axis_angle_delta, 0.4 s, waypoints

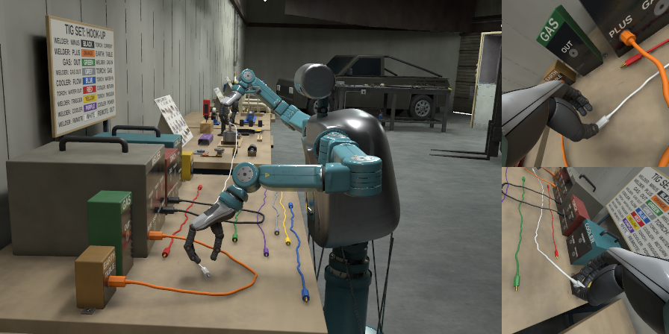R 493 -484 1062, 6 -4 -100, 71 70 1, 8, tips 15 33 124, 25 57 125, 7 57 125. L 465 570 851, -2 8 -100, -92 -40 -2, 27, tips 15 -26 124, 24 -68 125, 7 -68 125. Base. Camera 330 1707 1324, 2 -98 -21, -100 -3 3

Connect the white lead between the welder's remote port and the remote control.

right position: 0.0 0.0 0.0; gripper: 0.0; thumb: 0.1 1.9 -0.7; index: -0.3 -1.0 -0.4; middle: -0.1 -0.9 -0.4
left position: 0.3 -0.8 -3.7; rotation: -0.34 -0.88 0.33 0.1; index: 0.0 0.0 0.0; middle: 0.0 0.0 0.0
